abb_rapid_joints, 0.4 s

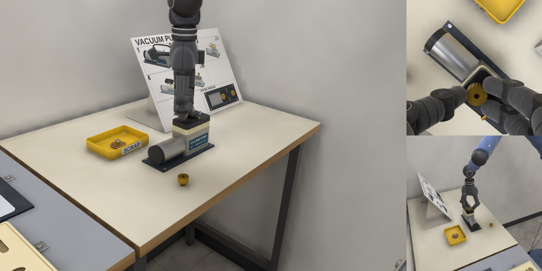R joints 138 11 -145 102 -40 38 -151, 781 -87 129, 0 -1 -100, 82 -57 0, 17, tips 0 -21 176, 15 19 178, -15 19 178. Torso joints 566. Base. Camera 71 351 444, 74 -53 -42, -56 -83 5
MoveAbsJ [138.3,11.4,-145.2,102.4,-39.9,37.6,-150.9], vmax, fine, tool0;
g_MoveTo 17.5;
Set_thumb [0.0,-20.5,176.5];
Set_index [15.2,19.5,178.3];
Set_middle [-15.2,19.4,178.1];
Set_torso [566.4];
Set_base [0.0,0.0,0.0];

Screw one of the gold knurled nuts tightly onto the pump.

MoveAbsJ [136.7,13.2,-142.2,102.0,-43.9,36.7,-146.7], vmax, fine, tool0;
g_MoveTo 0.5;
Set_thumb [0.0,-4.1,169.8];
Set_index [15.2,6.6,173.5];
Set_middle [-15.2,6.5,173.3];
